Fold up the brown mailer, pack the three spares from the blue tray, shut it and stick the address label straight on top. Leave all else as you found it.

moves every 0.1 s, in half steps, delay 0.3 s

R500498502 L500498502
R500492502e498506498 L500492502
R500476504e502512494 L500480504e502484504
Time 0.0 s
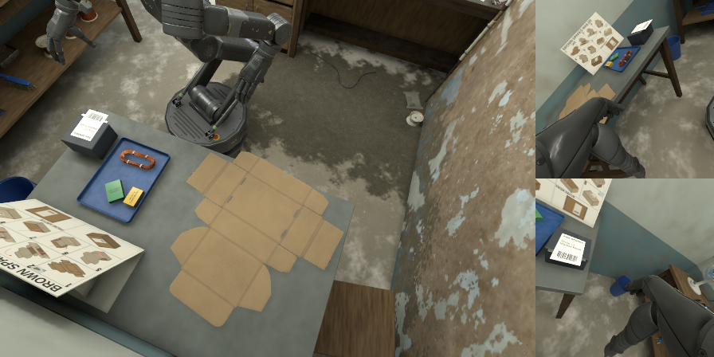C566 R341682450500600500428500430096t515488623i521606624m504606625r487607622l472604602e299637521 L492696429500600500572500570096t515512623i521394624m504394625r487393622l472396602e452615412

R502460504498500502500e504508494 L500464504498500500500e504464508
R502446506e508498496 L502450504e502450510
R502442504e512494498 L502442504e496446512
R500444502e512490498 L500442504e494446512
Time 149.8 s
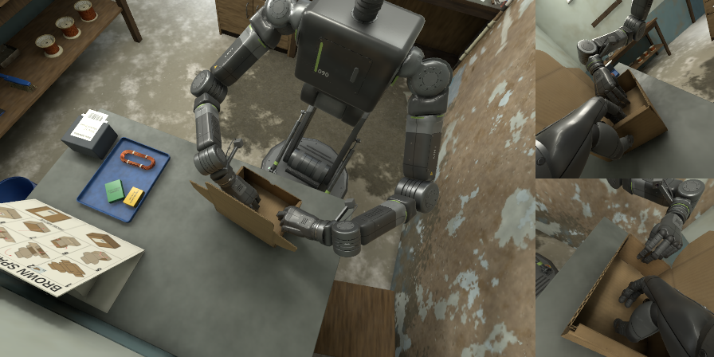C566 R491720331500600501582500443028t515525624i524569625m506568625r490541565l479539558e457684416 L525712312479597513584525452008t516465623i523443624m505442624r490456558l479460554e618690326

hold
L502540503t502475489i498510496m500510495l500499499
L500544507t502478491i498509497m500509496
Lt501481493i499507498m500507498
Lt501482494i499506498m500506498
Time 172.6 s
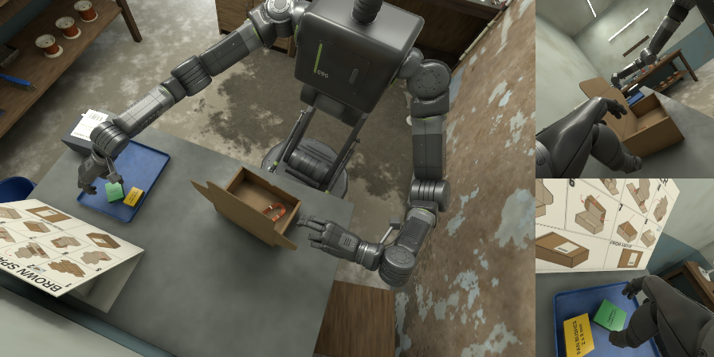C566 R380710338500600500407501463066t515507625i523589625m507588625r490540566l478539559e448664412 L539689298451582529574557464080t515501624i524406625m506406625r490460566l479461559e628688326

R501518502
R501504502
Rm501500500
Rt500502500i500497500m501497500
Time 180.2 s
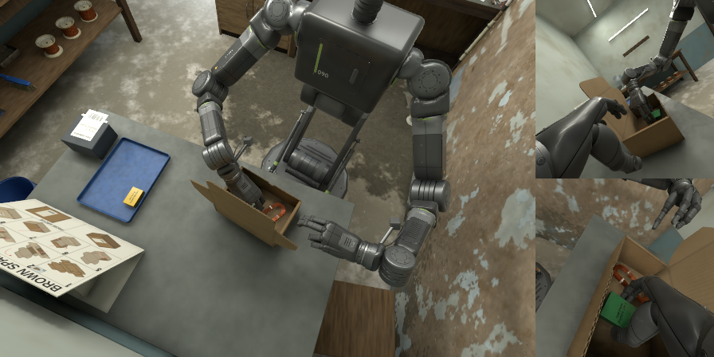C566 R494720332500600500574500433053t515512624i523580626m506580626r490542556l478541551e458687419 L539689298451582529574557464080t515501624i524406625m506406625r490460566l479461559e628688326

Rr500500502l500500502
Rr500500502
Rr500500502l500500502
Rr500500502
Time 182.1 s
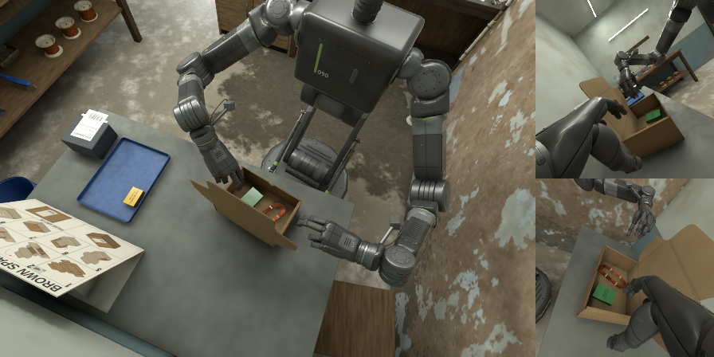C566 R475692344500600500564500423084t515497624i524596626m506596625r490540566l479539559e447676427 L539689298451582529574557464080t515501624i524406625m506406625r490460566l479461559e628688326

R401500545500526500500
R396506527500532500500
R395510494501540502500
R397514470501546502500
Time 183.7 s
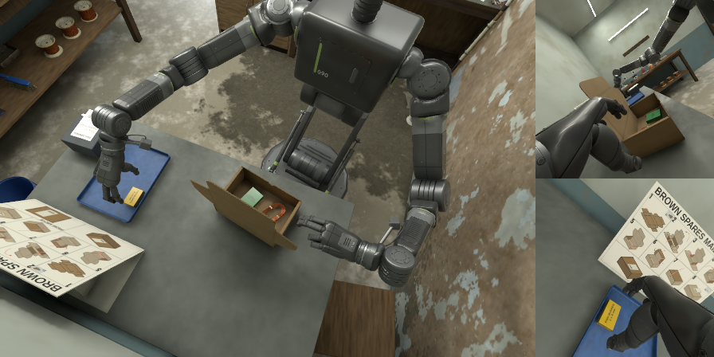C566 R398703334501600500462501407084t515497624i524596626m506596625r490540566l479539560e444667424 L539689298451582529574557464080t515501624i524406625m506406625r490460566l479461559e628688326

hold
hold
R502498499
R502498499
hold
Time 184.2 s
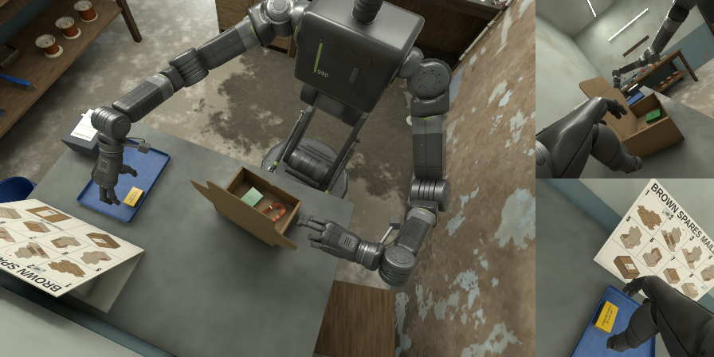C566 R397702334500600500460500408084t515497624i524596626m506596625r490540566l479539560e444667422 L539689298451582529574557464080t515501624i524406625m506406625r490460566l479461559e628688326

hold
R502524499500498500500t500503500i500498500m500498500
R501552497500494500500t500504501i500499500
R501566497500494500500t500510501i500496501m500495500r500500498l500500498
R500560500500494500500t500501500i500501500m500499500r500499500l499500500
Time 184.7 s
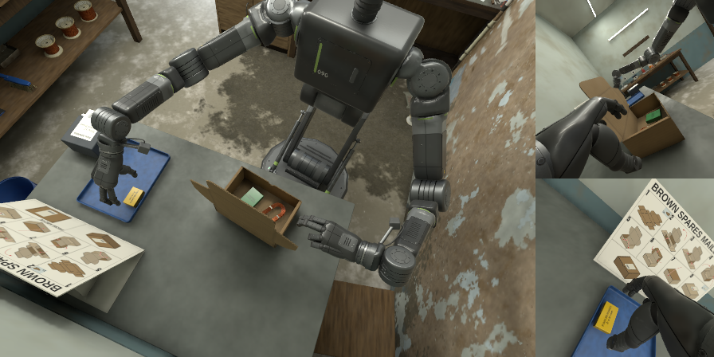C566 R397703333500600500460500408084t515497624i524596626m506596625r490540566l479539560e444667422 L539689298451582529574557464080t515501624i524406625m506406625r490460566l479461559e628688326

R500550500t500506500i500497500m500497500r500500499l500500499
R500538500498496501500t500496499i500500499m500501500r500500501l500500501
R501520502
Rm500502500
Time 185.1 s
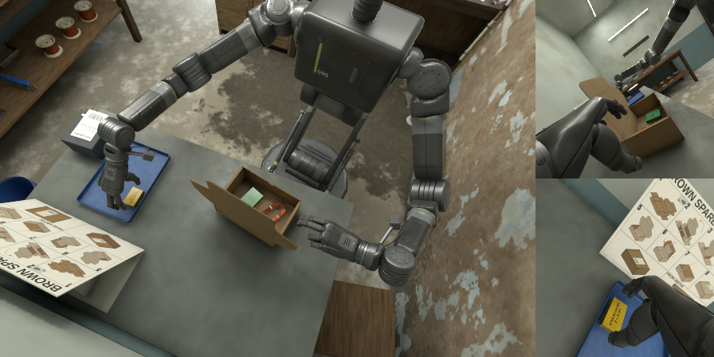C566 R397715333500600500464500407074t515504625i523594626m506592625r490540565l479539558e447670420 L539689298451582529574557464080t515501624i524406625m506406625r490460566l479461559e628688326

hold
Rt500503500i500497500m500497500
Rt500509500i500491500m500491500
Rt500513500i500487500m500488500
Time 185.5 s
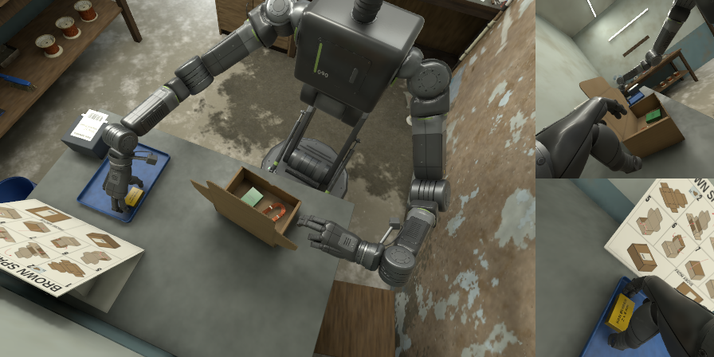C566 R397720332500600500466500406078t515501624i524593625m506593626r490540566l478539559e448672419 L539689298451582529574557464080t515501624i524406625m506406625r490460566l479461559e628688326

Rt500503500i500499500m500497500
Rt500506500i500497500m500498499r500500499
Rt501511499i500495500m500496499r500500497l501501498
Rt501518498i499489499m500491498
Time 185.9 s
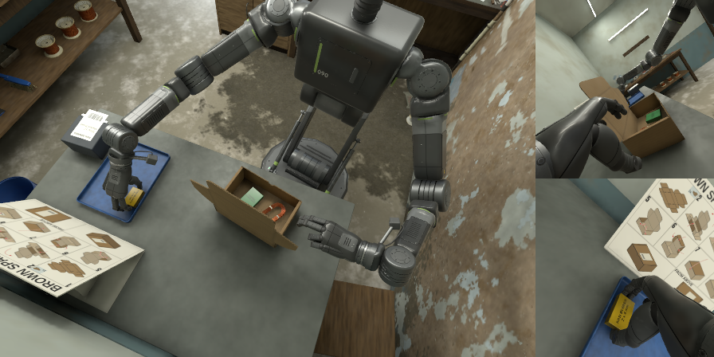C566 R397720332500600500466500406059t515510624i524583625m506584626r490540566l478539559e448672419 L539689298451582529574557464080t515501624i524406625m506406625r490460566l479461559e628688326

Rm500492499r500500497l501501497
Rt501517498i499489499m500490499r500500497
Rm500491499l500500498
Rr500500497l500500498
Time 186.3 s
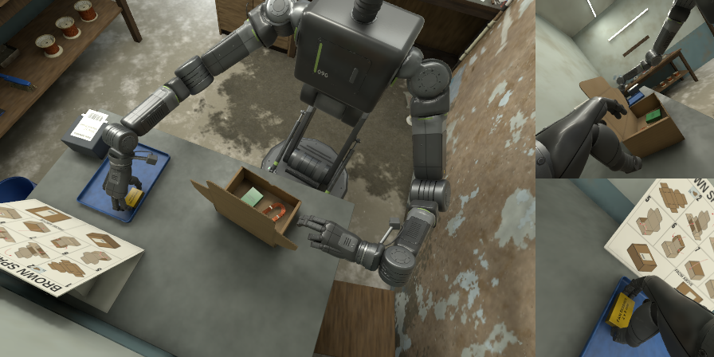C566 R397720332500600500466500406055t515513624i523583625m506583625r490540563l479540558e448672419 L539689298451582529574557464080t515501624i524406625m506406625r490460566l479461559e628688326

Rl500500498
hold
Rr500501497l500501498
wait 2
R502496503r500501499l500501498
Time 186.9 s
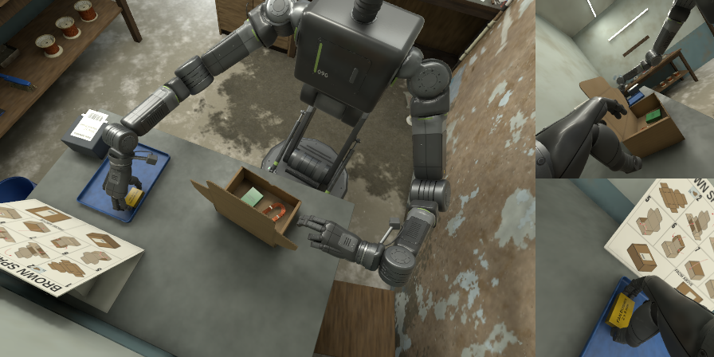C566 R397720332500600500466500406055t515512624i523582625m506582625r490540559l479540554e448672420 L539689298451582529574557464080t515501624i524406625m506406625r490460566l479461559e628688326

hold
hold
Rt500518498r499501499
hold
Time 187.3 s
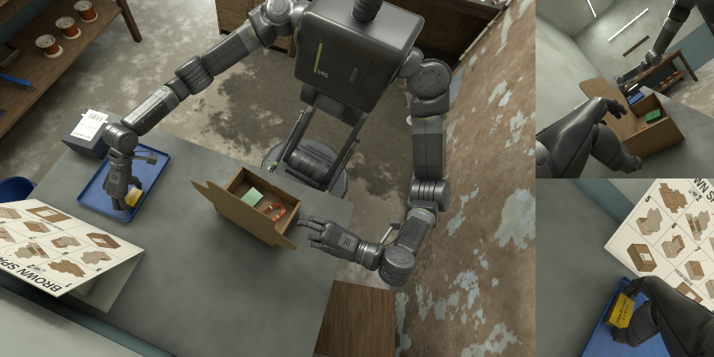C566 R397720333500600500466500406055t515512624i523582625m506582625r490541557l478542551e448672420 L539689298451582529574557464080t515501624i524406625m506406625r490460566l479461559e628688326

hold
R501476502
R501454502
R501436502
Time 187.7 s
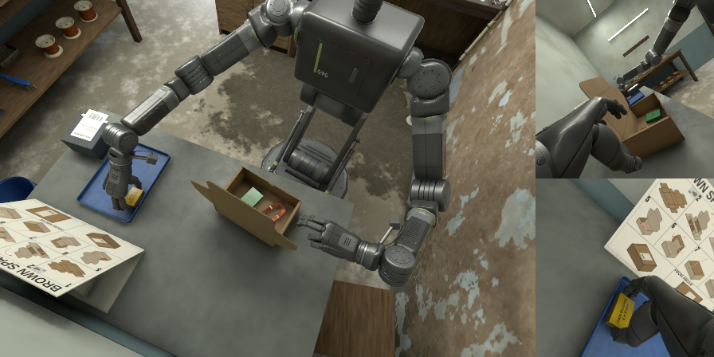C566 R397720333500600500466500406055t515512624i523582625m506582625r490542556l478542551e448672420 L539689298451582529574557464080t515501624i524406625m506406625r490460566l479461559e628688326

R501436502
R503456501
hold
R501498502
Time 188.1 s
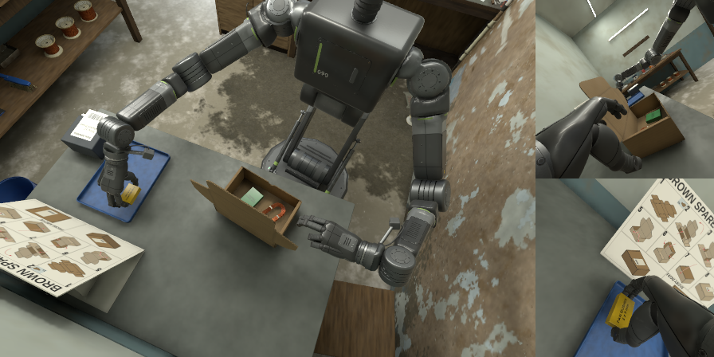C566 R397711333500600500466500406055t514512624i523582625m506582625r490542556l478542551e446670421 L539689298451582529574557464080t515501624i524406625m506406625r490460566l479461559e628688326

hold
hold
R528468506500490500500t502518498i500491500r500501500
R556440515500480500500e485494533
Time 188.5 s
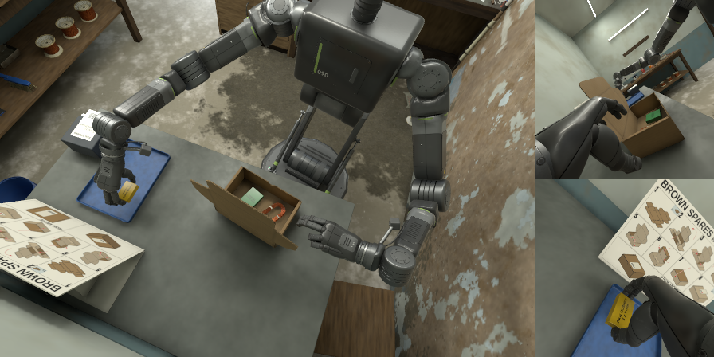C566 R397708333500600500466500406055t514512624i523582625m506582625r490542556l478542551e446668421 L539689298451582529574557464080t515501624i524406625m506406625r490460566l479461559e628688326

R576430524500472500500e484494546
R586440532502466499500e485496544
R589458537502458499500
R589474541502450499500
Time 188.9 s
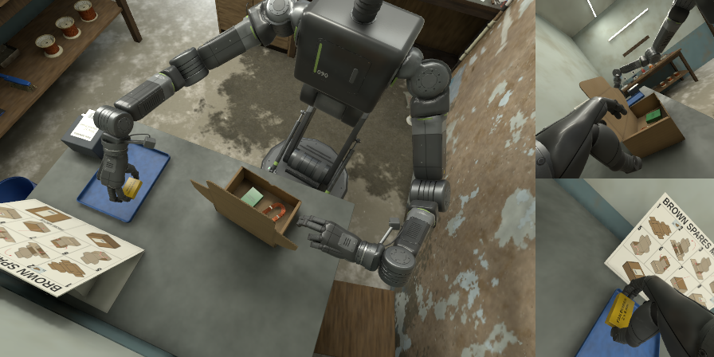C566 R404700334500600499474499403055t515512624i524582626m506582625r490543556l478542551e444668424 L539689298451582529574557464080t515501624i524406625m506406625r490460566l479461559e628688326

R591486547500446500500
R592490553499446498500
R593494555501446497500
R594496552502446499500
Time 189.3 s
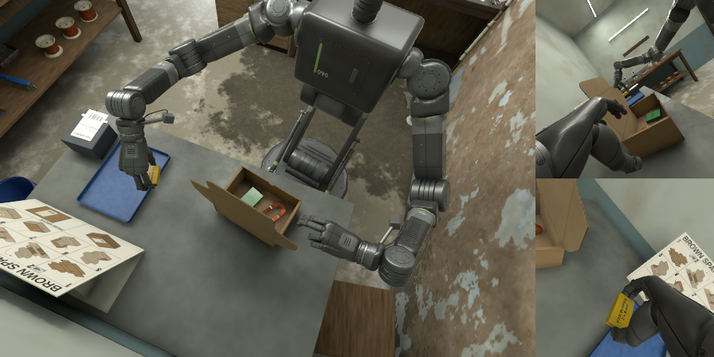C566 R421693342499600500504500400055t515512624i524582626m507582625r490543556l478542551e442668434 L539689298451582529574557464080t515501624i524406625m506406625r490460566l479461559e628688326

R594498545502446499500
R594496534501448497500
R597496513501458497500
R601498489502470499500
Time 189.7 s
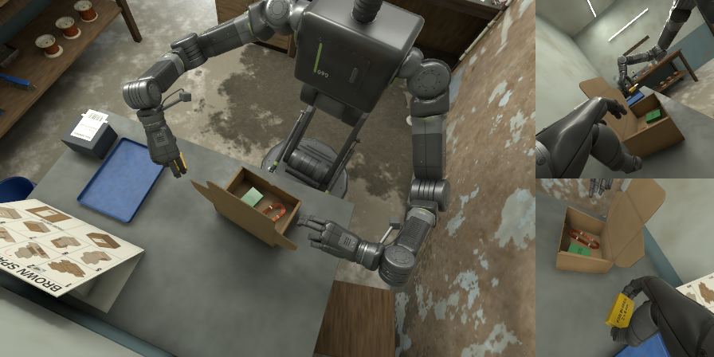C566 R440692352499600500541500409055t515512624i524582626m507582625r490543556l478542551e442670443 L539689299451582529574557464080t515501624i524406625m506406625r490460566l479461559e628688326

R601500465502480499500
R599500450500486500500
R596500443499488498500
R596500443499488498500
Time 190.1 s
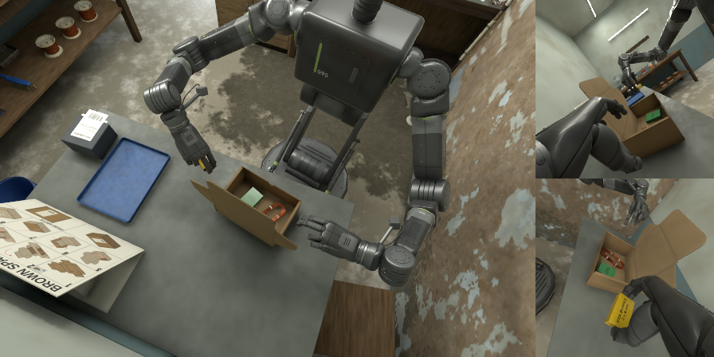C566 R460692353499600500564500423055t515512624i524582626m507582625r490543556l478542551e443672442 L539689298451582529574557464080t515501624i524406625m506406625r490460566l479461559e628688326

R596504443500488500500
R590514444500488500500
R575540454
R555566468497494499500t503518498
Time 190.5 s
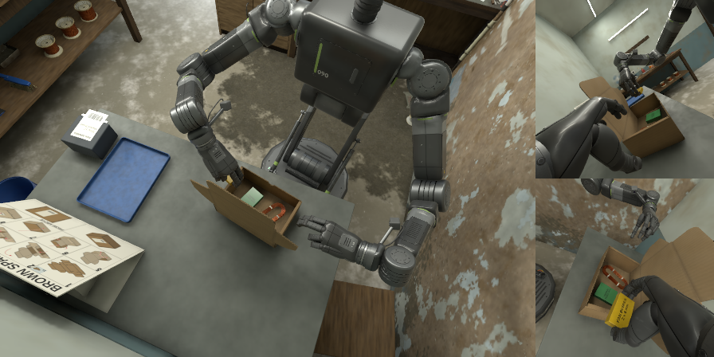C566 R480693341500600500570500429055t515512624i524582626m507582625r490543556l478542551e447676426 L539689298451582529574557464080t515501624i524406625m506406625r490460566l479461559e628688326

R531580485
R511576495
R501562502
R499546503t500514498i499493499m499494499
